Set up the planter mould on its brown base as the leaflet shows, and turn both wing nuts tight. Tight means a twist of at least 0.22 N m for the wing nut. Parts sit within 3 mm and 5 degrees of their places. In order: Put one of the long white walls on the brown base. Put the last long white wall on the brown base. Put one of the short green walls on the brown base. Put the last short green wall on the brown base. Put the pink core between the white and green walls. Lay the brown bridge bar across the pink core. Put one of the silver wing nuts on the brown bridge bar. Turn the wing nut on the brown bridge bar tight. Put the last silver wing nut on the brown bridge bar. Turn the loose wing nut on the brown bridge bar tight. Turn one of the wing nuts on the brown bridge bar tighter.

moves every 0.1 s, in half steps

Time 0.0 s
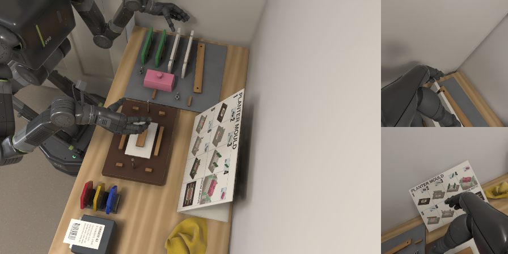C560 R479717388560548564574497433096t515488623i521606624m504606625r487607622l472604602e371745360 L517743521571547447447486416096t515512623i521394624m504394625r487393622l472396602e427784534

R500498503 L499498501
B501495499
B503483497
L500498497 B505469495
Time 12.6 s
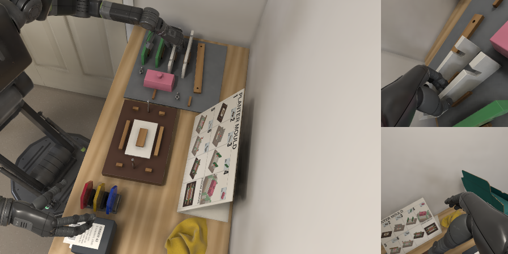C560 R452690304566548558568497426096t515488623i521606624m504606625r487607622l472604602e335706283 L512769508506595532402500518012t515468624i524441625m506442626r490460566l478461560e411726519

Lt500496500
Lt499500500i500501500m500501500
Lt500496498i500501499m500503498r500500499l500500499
Lt501492497i499503498m500505497r500500497l501500497
Lt501489496i499505498m500505497
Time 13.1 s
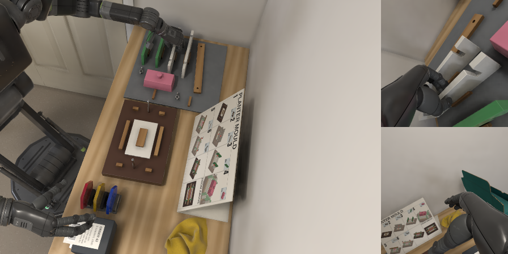C560 R452690304566548558568497426096t515488623i521606624m504606625r487607622l472604602e335706283 L512769508506595532402500518009t515466624i523443625m506443625r490460564l479461558e411726519

Lt501490497i499504499r500500497l501499497
L499498499r500500497l501500497
Lr500500497l501500498
Lr500500497l500500498
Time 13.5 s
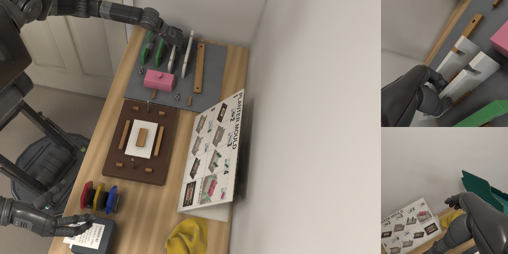C560 R452690304566548558568497426096t515488623i521606624m504606625r487607622l472604602e335706283 L512769508506595532402500518008t515466623i523443625m507443625r490460561l479461555e411726519

Lr500500497l500500498
L499496499
L499486499r500499498l500499498
L500470500
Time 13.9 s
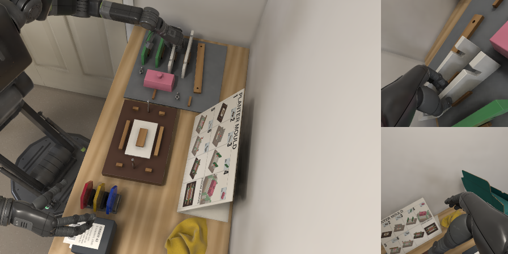C560 R452690305565548558568497426096t515488623i521606624m504606625r487607622l472604602e335706283 L512768508506595532402500518008t516466623i523443625m507443625r490460558l479460552e411726519

L500442500
L500418497i499505498m499505498r500499499l500499499
L498402489
L495398477
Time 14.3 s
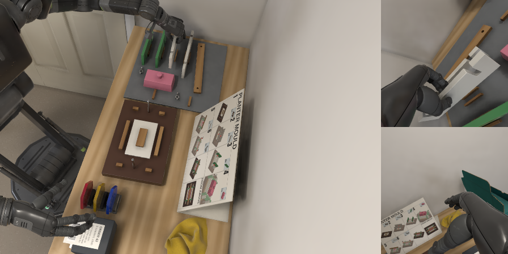C560 R452690305566548558568497426096t515488623i521606624m504606625r487607622l472604602e335706283 L512753507506595532402500518008t516466623i523443625m506443625r490459557l478459551e413721522

L493416455r499499499
L489440430
L486464406
L484478389
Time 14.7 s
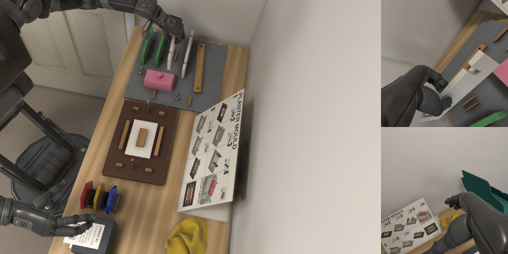C560 R452690305566548558568497426096t515488623i521606624m504606625r487607622l472604602e335706283 L510742492506595532402500518008t516466623i523443625m506443625r490458556l478459551e419718521

L484486381
L482488379
L481490378
L481490381499498501500
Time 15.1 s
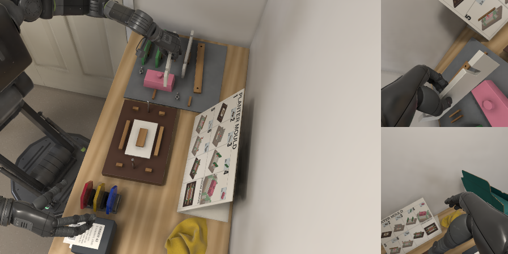C560 R452690304565548558568497426096t515488623i521606624m504606625r487607622l472604602e335706283 L507741471506595532402500518008t516466623i523443625m506443625r490458556l478459551e429719514

L481492381
L482492379
L482494379
L482496379
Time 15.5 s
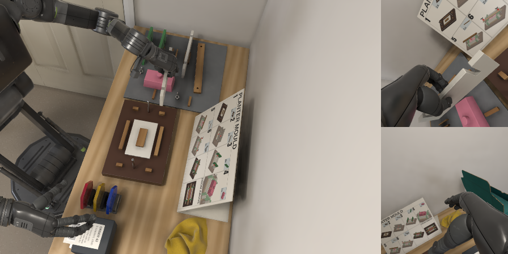C560 R452690304565548558568497426096t515488623i521606624m504606625r487607622l472604602e335706283 L504740444505595532401500517008t516466623i523443625m506443625r490458556l478459551e440726497

L481498378
L481498381t499491498i500504499r500499499
L480498382
L481498383
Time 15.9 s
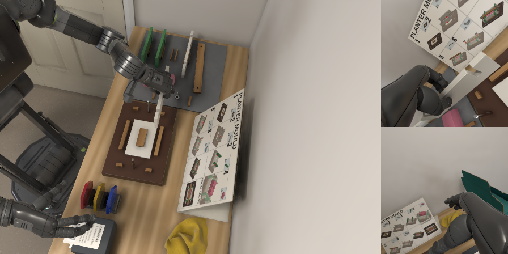C560 R452690304565548558568497426096t515488623i521606624m504606625r487607622l472604602e335706283 L500740419505595532401499517008t515466624i524443625m506443625r490457556l478459551e446730475

L481500383
L481502383
L482512393499498499500
L484524410
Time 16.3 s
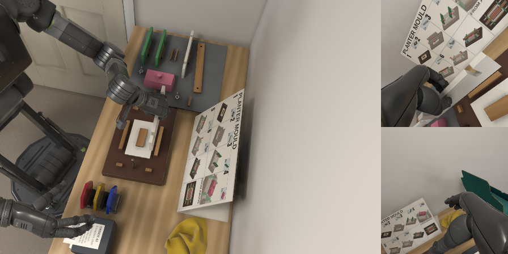C560 R452690304566548558568497426096t515488623i521606624m504606625r487607622l472604602e335706283 L497742397505595532401500516008t515466624i524443625m506443625r490457556l478459551e448730455

L489540439
L494550464e486510480
L496558484e486514500
L499554496
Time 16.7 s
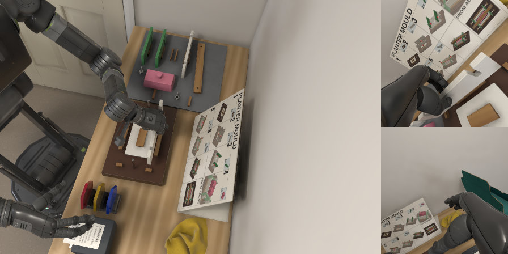C560 R452690304566548558568497426096t515488623i521606624m504606625r487607622l472604602e335706283 L496752389505595532401500516008t515466624i524443625m506443625r490457556l478459551e446732449

L499540501
L500524503
hold
hold
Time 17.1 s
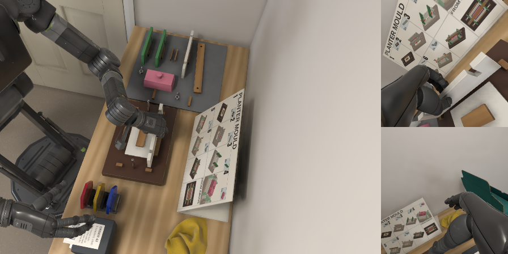C560 R452690304566548558568497426096t515488623i521606624m504606625r487607622l472604602e335706283 L496757389505595532401500516008t515466624i524443625m506443625r490457556l478459551e444734450

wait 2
L499498501
L497500503501500501500
L497504503504502502500
L498508504
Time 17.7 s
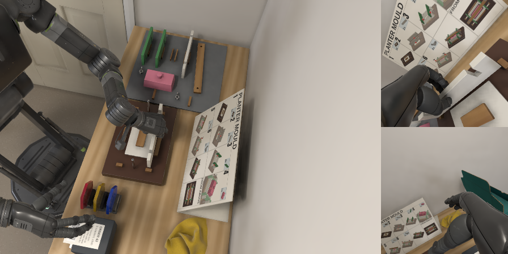C560 R452690304566548558568497426096t515488623i521606624m504606625r487607622l472604602e335706283 L496758389505594533401499517008t515466624i524443625m506443625r490457556l478459551e444734449

L500510503
L500510503t501490497i499505498
L501506499
L503504497
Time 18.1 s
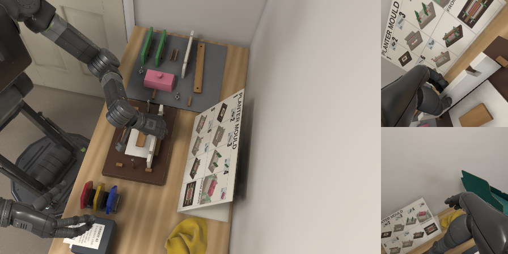C560 R452690304566548558568497426096t515488623i521606624m504606625r487607622l472604602e335706283 L496760389505594533401499517008t515466624i524443625m506443625r490457556l478459551e443735449

L501504499
L500506503499500501500
L498510504496500501500
L498510507
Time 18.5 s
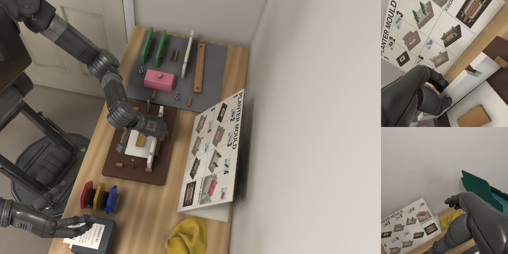C560 R452690304566548558568497426096t515488623i521606624m504606625r487607622l472604602e335706283 L496762389504594533401499517008t515466624i524443625m506443625r490457556l478459551e443735450

L498510507496500501500
L500506506497500500500
L500502503
hold
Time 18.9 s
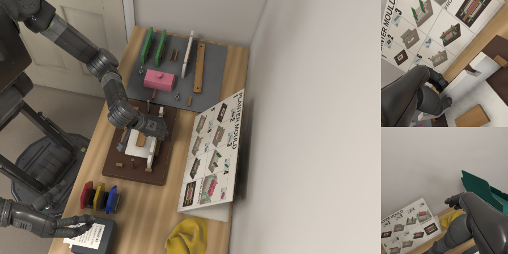C560 R452690304566548558568497426096t515488623i521606624m504606625r487607622l472604602e335706283 L496764389504595531401499517008t515466624i524443625m506443625r490457556l478459551e442736451

hold
L500498503
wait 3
Lt500493498i499503499m500503499
Lt500498500i500501500m500501500
Lt500501500i500499500m500499500
Lt500501500i500499500m500499500
Lt500502500i500498500m500498500
Lt500502500i500497500m500497500
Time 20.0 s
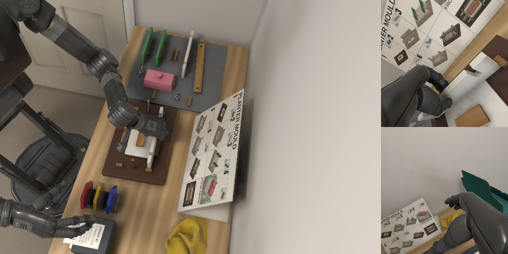C560 R452690304566548558568497426096t515488623i521606624m504606625r487607622l472604602e335706283 L496764389504595531401499517012t515468624i524441625m506442625r490457556l478459551e442736451

Lt500506500i500493500m500492500r500501502l500500502
Li500493500m500492500r500502504
Lr500501503l501502505
Lt500501500i500497500r500501506l500501503
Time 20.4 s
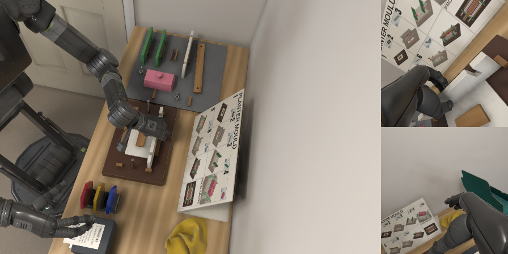C560 R452690304566548558568497426096t515488623i521606624m504606625r487607622l472604602e335706283 L496764389504595531401499517025t515473624i524434625m506433625r490459559l478459554e442736451

L499496501l501503504
L499486501r500501505l501501503
L499470501r500500502
L500444503r500500502
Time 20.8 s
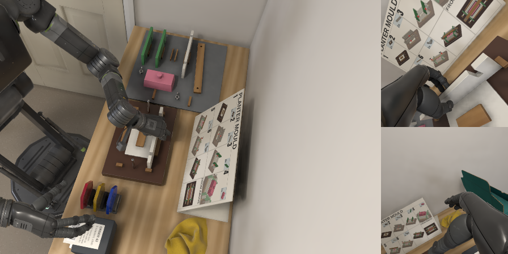C560 R452690304566548558568497426096t515488623i521606624m504606625r487607622l472604602e335706283 L496761389504595531401499517026t515474624i524433625m506433625r490460565l479461558e443735450

L500422506l500500501
L502404514497502500500l500500501
L505402528494502497500t500501500i500499500m500499500
L511414553492502494500
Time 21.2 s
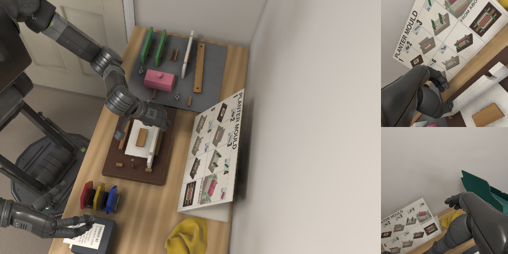C560 R452690304566548558568497426096t515488623i521606624m504606625r487607622l472604602e335706283 L497744391505596529402500518027t515474624i524432625m506432625r490460566l479461559e447731450

L517428577487502493500
L524446596486504491500e507492589
L526458610486504491500
L528466614488504490500
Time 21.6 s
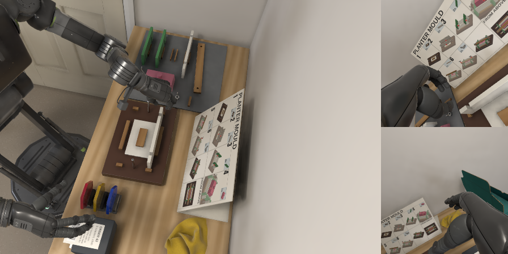C560 R452690304565548558568497426096t515488623i521606624m504606625r487607622l472604602e335706283 L501733408512597520402508520028t515475624i524432625m506432625r490460566l479461559e449729466

L529470618490504490500
L530476617495502491500
L531484614497502494500
L531494614
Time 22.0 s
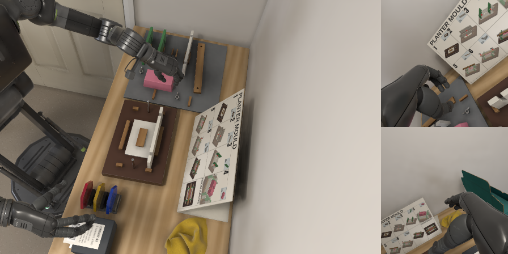C560 R452690304566548558568497426096t515488623i521606624m504606625r487607622l472604602e335706283 L508728431518597515403514522028t515475624i524432625m506432625r490460566l479461559e444727487

L529500615503500497500
L530510617
L531518614504500499500
L529526610506500500500
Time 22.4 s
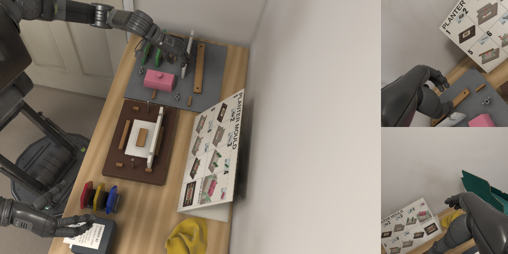C560 R452690304565548558568497426096t515488623i521606624m504606625r487607622l472604602e335706283 L514730455519597516404515522028t515475624i524432625m506432625r490460566l479461559e435723504

L529534607508498500500
L529542607510498502500
L529548604510498505500
L529550601511496506500
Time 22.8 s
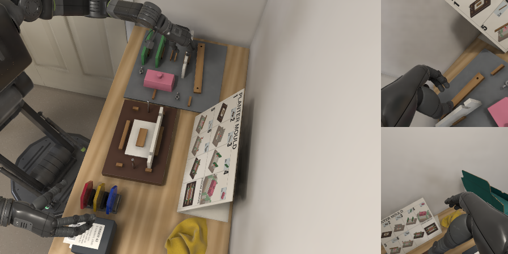C560 R452690304565548558568497426096t515488623i521606624m504606625r487607622l472604602e335706283 L520738476517596522403512522028t515475624i524432625m506432625r490460566l479461559e428720514

L528556600511496509500
L530560599511496509500
L527560590511496509500
L522558576510496507500
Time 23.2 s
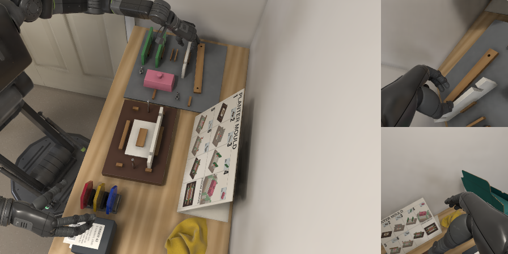C560 R452690304566548558568497426096t515488623i521606624m504606625r487607622l472604602e335706283 L526750496510595529402504520028t515475624i524432625m506432625r490460566l479461559e426718516

L515550557508496506500
L509538533506498503500
L504524516
L500510506
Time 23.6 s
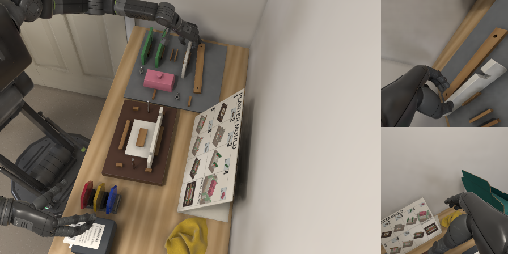C560 R452690304565548558568497426096t515488623i521606624m504606625r487607622l472604602e335706283 L528758505506594533402500519028t515475624i524432625m506432625r490460566l479461559e427719515

L499502501
hold
hold
L499498499
L499502499501500501500
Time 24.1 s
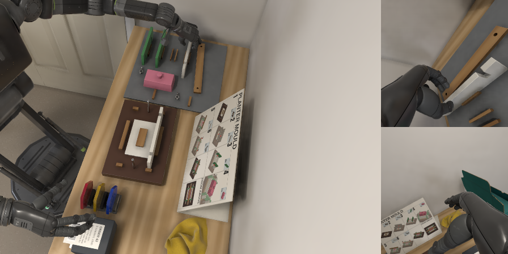C560 R452690304565548558568497426096t515488623i521606624m504606625r487607622l472604602e335706283 L528760505507594533402500519028t515475624i524432625m506432625r490460566l479461559e427719515

L499508499
L499520496
L499528496500498500500
L497532497
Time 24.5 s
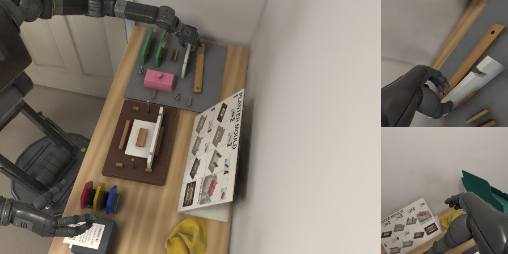C560 R452690304565548558568497426096t515488623i521606624m504606625r487607622l472604602e335706283 L528763505506594534402499518028t515475624i524432625m506432625r490460566l479461559e427721514

L499532499
L497526500
L500516500
hold
